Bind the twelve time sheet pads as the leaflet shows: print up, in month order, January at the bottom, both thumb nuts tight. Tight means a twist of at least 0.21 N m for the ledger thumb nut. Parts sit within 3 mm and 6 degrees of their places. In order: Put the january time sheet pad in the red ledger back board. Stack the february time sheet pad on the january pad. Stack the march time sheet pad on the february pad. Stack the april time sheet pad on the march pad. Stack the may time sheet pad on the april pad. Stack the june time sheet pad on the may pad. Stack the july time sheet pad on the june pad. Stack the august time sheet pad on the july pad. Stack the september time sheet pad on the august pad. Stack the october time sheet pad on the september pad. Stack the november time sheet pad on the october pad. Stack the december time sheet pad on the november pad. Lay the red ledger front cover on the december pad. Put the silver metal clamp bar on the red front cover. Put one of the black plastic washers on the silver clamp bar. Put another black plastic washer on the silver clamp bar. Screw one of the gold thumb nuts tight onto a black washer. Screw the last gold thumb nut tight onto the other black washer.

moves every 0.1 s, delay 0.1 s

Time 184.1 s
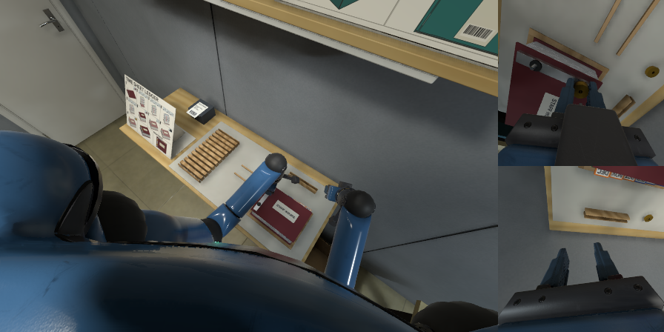C559 R584673322516584551405500530044e552653221 L525698333500600500549500587025e468651278 E517560

L500500499500559500500
L500500499500558500500
L500500499500558500500
L500500499500558500500
L500500499500558500500
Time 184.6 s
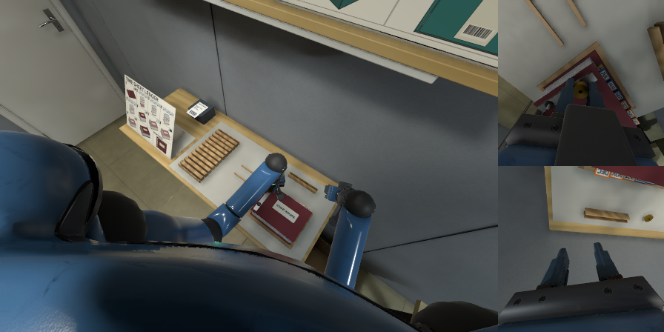C559 R584673322516584551405500530044e552653221 L525698333500600500600500495025e468651278 E517560

L499500499500558500500
L499500499500558500500
L499500499500558500500
L499500499500558500500
L499500499500558500500
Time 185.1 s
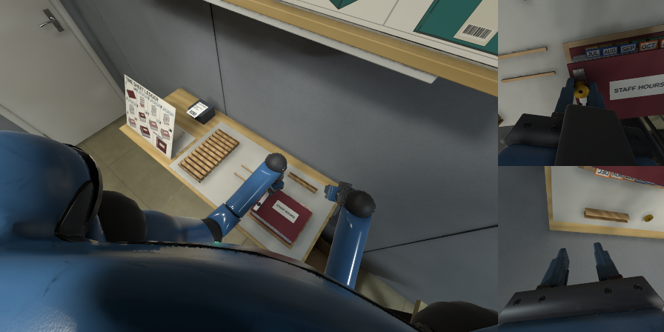C559 R584673322516584551405500530044e552653221 L525698333500600500540500409025e468651278 E517560

L499500499500558500500
L499500499500559500500
L499500499500558500500
L499500500500558500500
L499500500500558500500
